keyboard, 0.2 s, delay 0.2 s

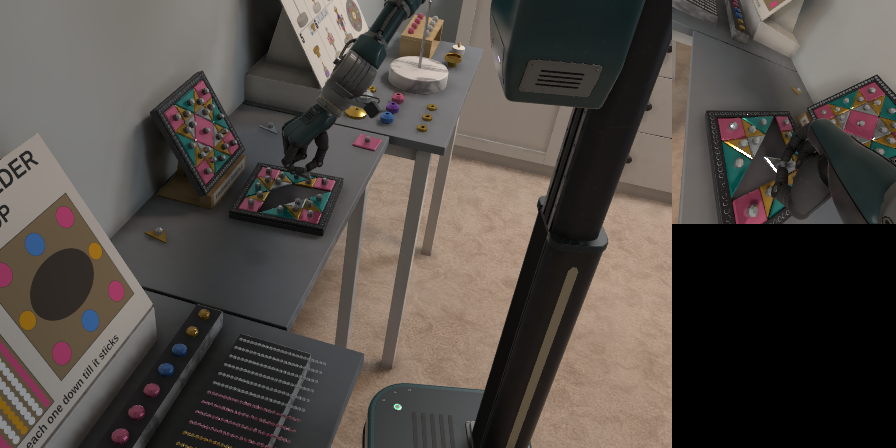R -8 784 1222, -5 100 -3, -84 -6 -53, 2, tips 18 34 106, 19 57 108, 7 45 65, -10 41 58, -22 41 52. Base. Camera 1640, 5 60 80, 100 -8 0

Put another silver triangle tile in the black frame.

> a27 f5 s2 k1 q7 x2
